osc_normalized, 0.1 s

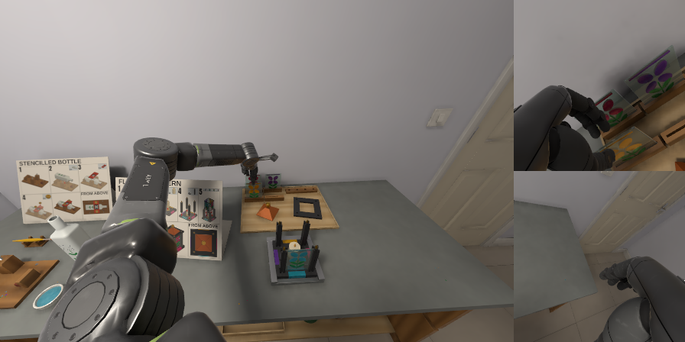R 418 -127 522, 0 0 -100, 100 0 0, 96, tips 15 -12 123, 21 106 124, 4 106 125, -13 107 122, -28 104 102. L 538 554 140, -1 0 -100, -70 -72 0, 20, tips 15 -29 125, 24 -64 125, 6 -64 126, -10 -40 66, -21 -39 59. Base. Head 44 31. Camera 75 64 631, 59 59 -54, 70 -72 -2

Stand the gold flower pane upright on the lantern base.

[0.000, 0.000, 0.000, 0.000, 0.000, 0.000, -1.00, 0.000, 0.000, 0.000, 0.000, 0.000, 0.000, 0.000, 0.000, 0.000, 0.000, 0.000, 0.000, 0.000, 0.000, 0.000, 0.005, 0.004, -0.035, 0.000, 0.000, 0.000, 0.59, 0.000, 0.000, 0.000, 0.000, 0.000, 0.000, 0.000, 0.000, 0.000, 0.000, 0.000, 0.000, 0.000, 0.000, 0.000, 0.000, 0.000, 0.000, 0.000, 0.000]
